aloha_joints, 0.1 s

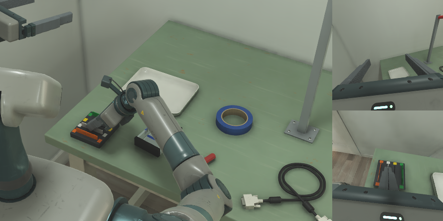R joints 50 3 -49 78 -120 72 -29, 669 178 38, 12 67 -74, 98 -18 0, 0. L joints 60 60 -32 138 45 -66 -133, 632 249 441, 91 -36 -19, -37 -93 0, 128. Torso joints 736. Camera -416 -389 1148, 72 22 -66, 31 -95 2
[1.040, 1.044, -0.551, 2.401, 0.786, -1.150, -2.316, 1.00, 0.876, 0.047, -0.860, 1.363, -2.097, 1.254, -0.500, 0.00, 0.736]

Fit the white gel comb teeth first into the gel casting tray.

[1.040, 1.044, -0.551, 2.401, 0.786, -1.150, -2.316, 1.00, 0.880, 0.049, -0.858, 1.371, -2.095, 1.261, -0.493, 0.00, 0.736]
